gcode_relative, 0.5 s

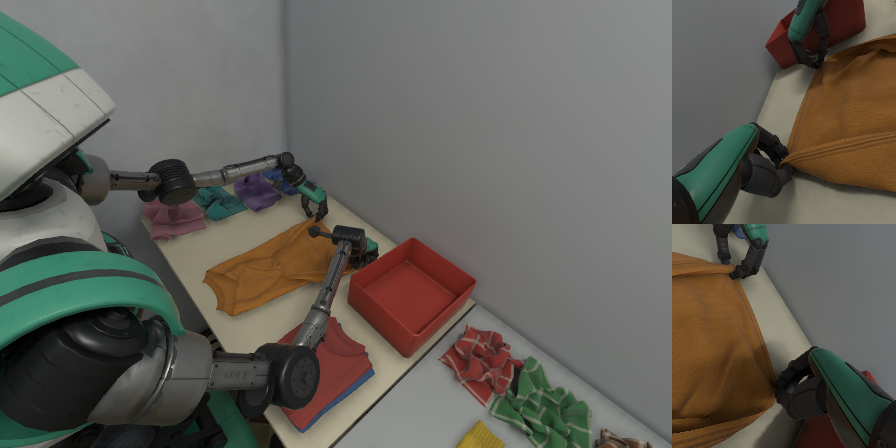R 634 -87 15, 5 -9 -99, 90 43 1, 0, tips 16 44 122, 21 57 125, 4 54 123, -12 52 122, -28 54 109. L 674 166 14, 2 -3 -100, -57 82 -4, 0, tips 16 -42 122, 21 -58 125, 4 -57 124, -13 -53 122, -28 -55 109. Base. Camera 110 -499 707, 55 54 -63, 74 -67 8

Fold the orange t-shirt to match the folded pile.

T1 G91 G1 X10.0 Y-0.6 Z3.8
T1 M100 (thumb) -0.9 1.1 -0.5
T1 M100 (index) -0.5 -1.0 0.4
T1 M100 (middle) 0.0 -1.0 0.1
T1 M100 (ring) 0.0 -1.2 0.0
T1 M100 (little) -0.1 -1.2 0.0
T2 G91 G1 X1.5 Y-1.0 Z7.9 A0.1 B0.5 C0.5 S0.0
